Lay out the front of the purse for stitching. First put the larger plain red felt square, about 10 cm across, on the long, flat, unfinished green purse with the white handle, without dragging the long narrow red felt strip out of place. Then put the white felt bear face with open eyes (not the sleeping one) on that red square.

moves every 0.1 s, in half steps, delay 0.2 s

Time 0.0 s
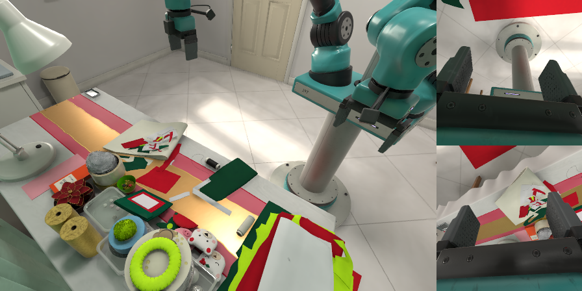C544 R473572432501600500559499419094 L580581342499600500441499581094

hold
R499504492498508500500
R496510477494522499500
R492518457490540501500
R490526441486556501496
R489530432484564500500
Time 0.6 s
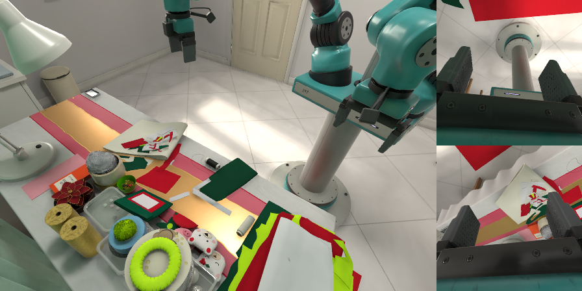C544 R472574429500600497549497413094 L580581342499600500441499581094

R487530430484568500500
R487530430484568500500
R485532430482570502496
R485532430482570502500
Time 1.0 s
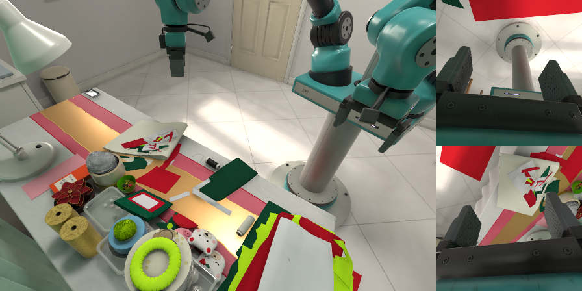C544 R469580414496599486503486401090 L580581342499600500441499581094

R487532430482568502500
R487534432482566498500
R487536430479566494496
R488540426477564488500
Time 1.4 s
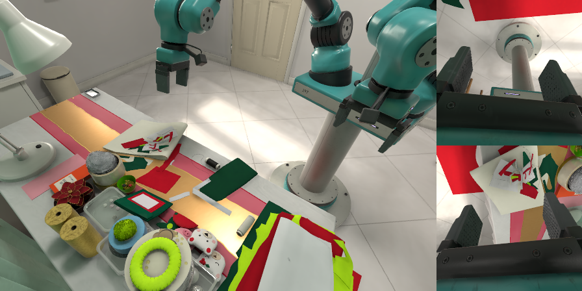C544 R466587399486597479453474415086 L581581342499600500441499581094

R488540426474562481500
R488544424472562479500
R488544426472560479496
R488546426470560479500
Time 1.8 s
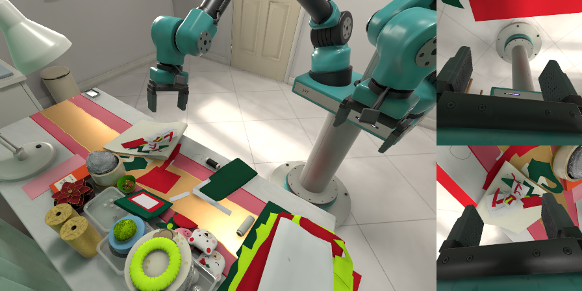C544 R463596383484594469417471453082 L581581342499600500441499581094

R487544428470562479500
R488546426470562479500
R487548428472560479500
R486558436476552481500
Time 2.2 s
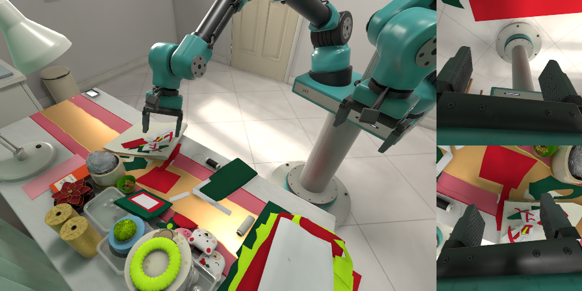C544 R461605369482589458402479496078 L580581342499600500441499581094

R485570446481538486500
R486572458487524489500
R491560473493512493500
R493538487496504498500
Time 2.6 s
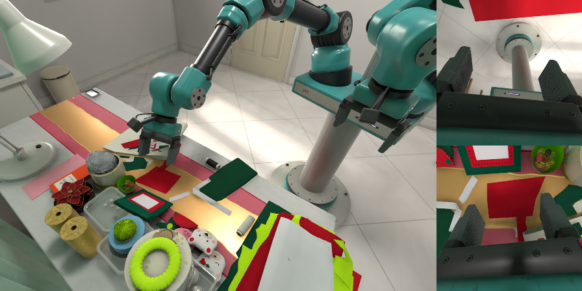C544 R457617355477584451407496536078 L580581342499600500441499581094

hold
hold
R500502500
R496518496
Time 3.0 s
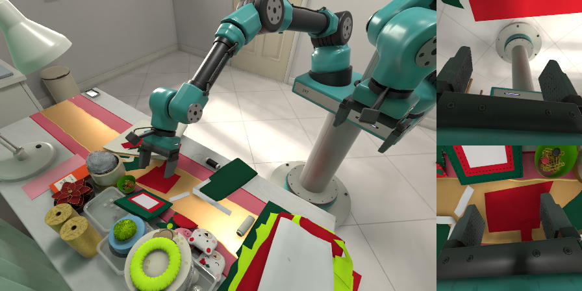C544 R456626351477583449409500541078 L580581342499600500441499581094

R493532491
R493538491
R493534493
R494530497
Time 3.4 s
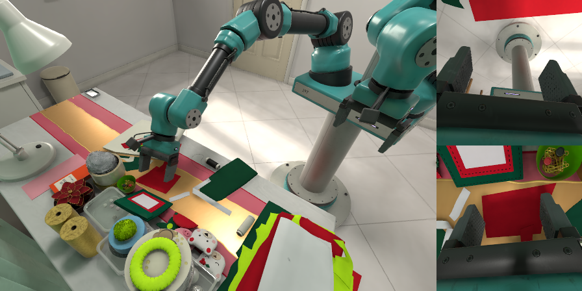C544 R455630350478583449409500541078 L580581342499600500441499581094

R498526500
R500514500
R500512500500502500497
hold
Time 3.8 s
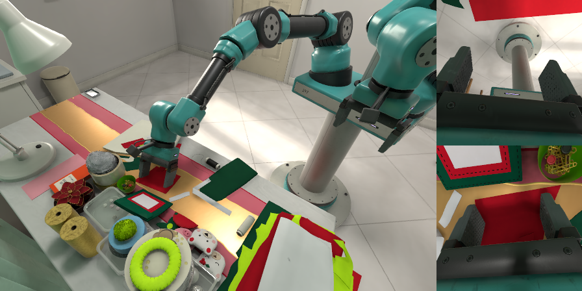C544 R454636349478583449409500541078 L581581342499600500441499581094

hold
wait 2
R501512492
R499512486
R500512480
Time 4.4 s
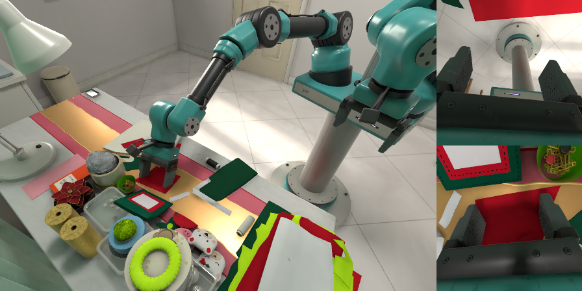C544 R454636349477583449409501541076 L581581342499600500441499581094

R500512480500500500490
R499512486500500502490
R501512494500500502490
R500512498500500500490
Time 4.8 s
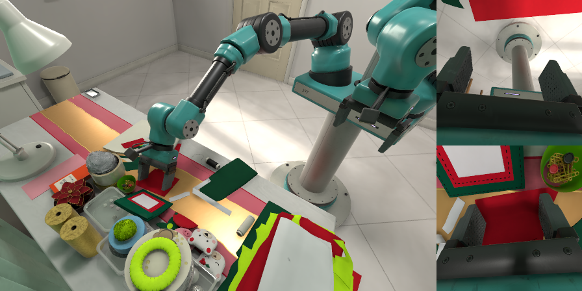C544 R454636346477583449409501541075 L580581342499600500441499581094

R500512500502500500490
R500512500502500500490
R500512500500500500490
R500512502500500500490
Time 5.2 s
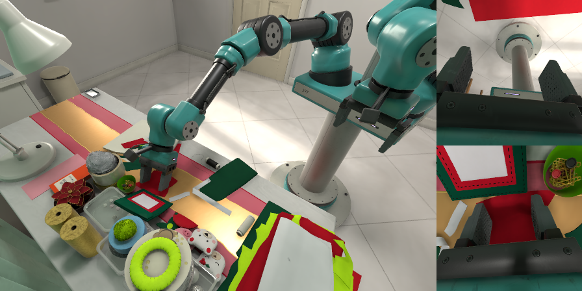C544 R454636345477583449409500541056 L581581342499600500441499581094

R500512502502500500490
R502512500502500500490
hold
hold
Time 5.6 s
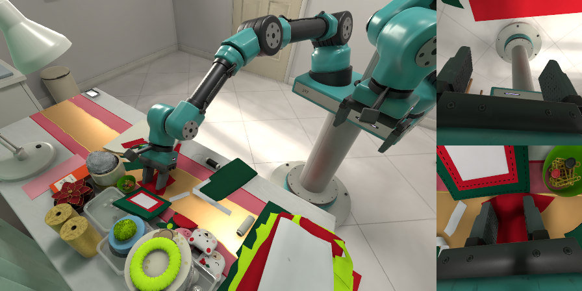C544 R454636345477583449409500541038 L581581342499600500441499581094

R500510502
R500498502
R500484500
R504462498
R510450499
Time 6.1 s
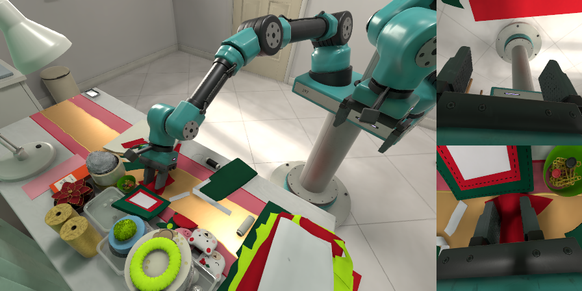C544 R454635345477583449409500541030 L580581342499600500441499581094

R510448501
R510458501
R506476501
R502492500
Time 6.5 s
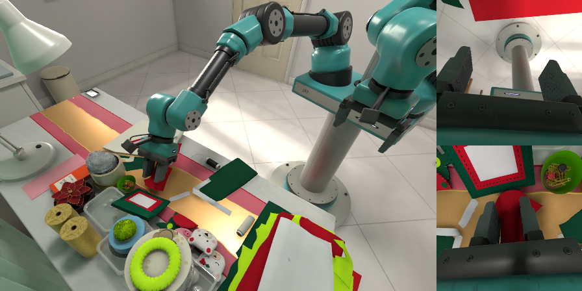C544 R455626345477583449409500541030 L581581342499600500441499581094

hold
hold
R512496499500494500500
R526492501500484500500
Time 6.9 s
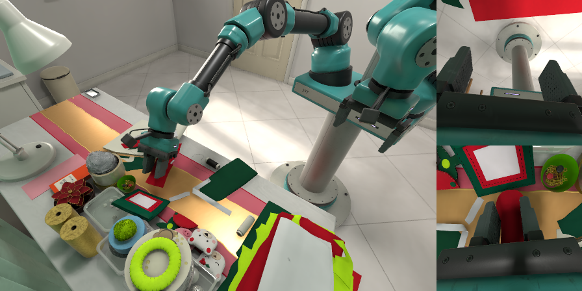C544 R456623345477583449409500541030 L581581342499600500441499581094

R542486500500474500500
R556482502500468500500
R562478502500466500500
R562480504500466500500
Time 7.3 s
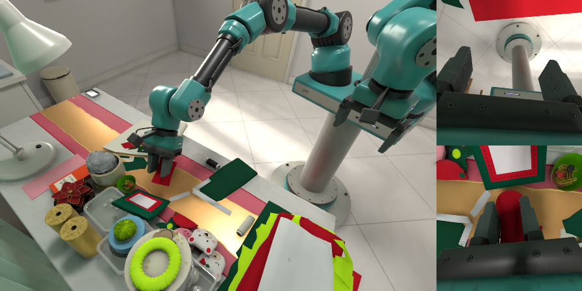C544 R460622345481583448406500534030 L580581342499600500441499581094

R562484502500464498500
R562488502500462498500
R562496504500464500500
R564500505500464500500
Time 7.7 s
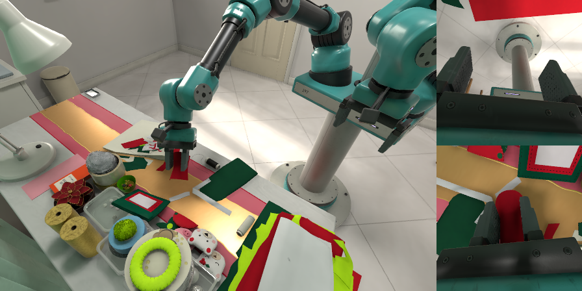C544 R473617346494583444400499509030 L581581342499600500441499581094

R564504505500464498500
R562508504500464498500
R562514504502464500500
R562518504502464500500
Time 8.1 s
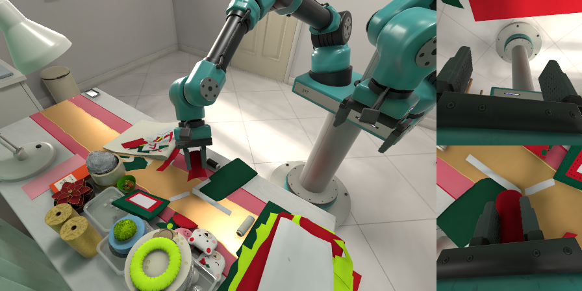C544 R489617347512583445402500479030 L581581342499600500441499581094

R560520506500464498500
R558522506500466498500
R552524507500472500500
R541526510500480500500
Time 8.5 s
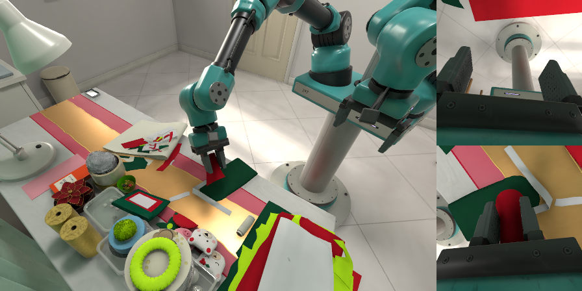C544 R500620348524583450410499456030 L580581342499600500441499581094

R533532515
R526536519
R518536516
R513532511500500498540
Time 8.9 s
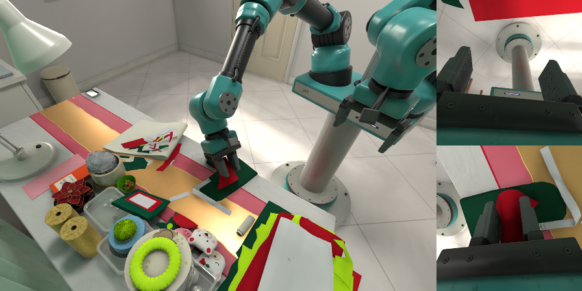C544 R511625350533583455420499440030 L580581342499600500441499581094

R508520505500500500540
R502506502500500500540
R500500500500500500540
R498500500500500500535
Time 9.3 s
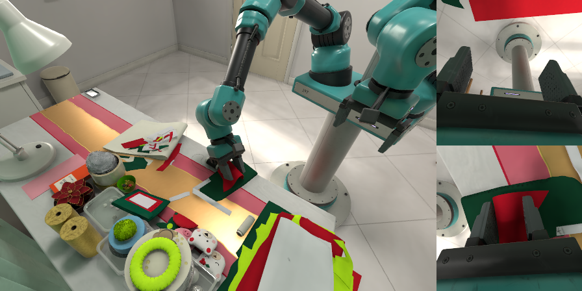C544 R515633353534583455420500440037 L580581342499600500441499581094

hold
hold
hold
hold
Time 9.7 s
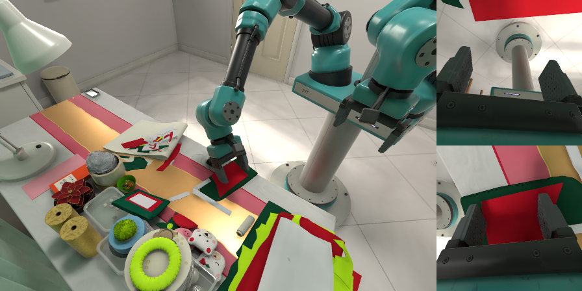C544 R515633353533583455420500440077 L580581342499600500441499581094

hold
R500476500 L483506494498498502500
R500448502 L463514486498496504500
R495422510 L438526476496492504500
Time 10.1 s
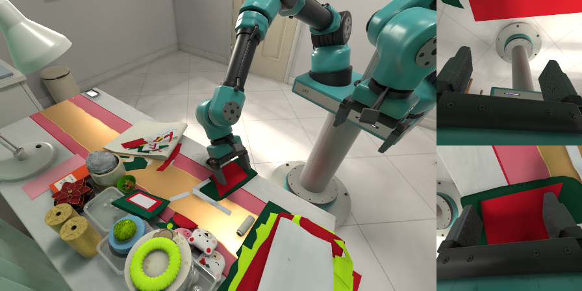C544 R515633353533583455420500440085 L580581342499600500441499581094

R491414525 L417532467493490505496
R479428552 L405538464491490507500
R468450575 L405538464491488509500
R462464591 L401540464491488509500
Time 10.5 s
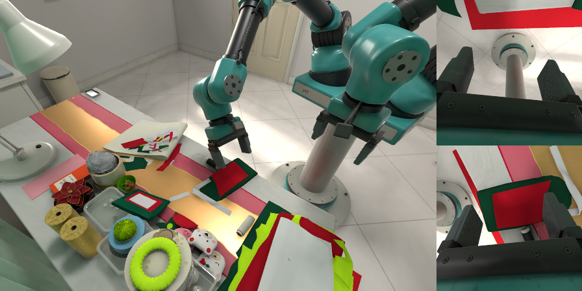C544 R513616357533583455420499440085 L565587337496600496436500577090

R464468593 L403538462491488507496
R462470593 L401538462491488507500
R462468593 L401538462491488509500
R464472591 L401538462491490509500
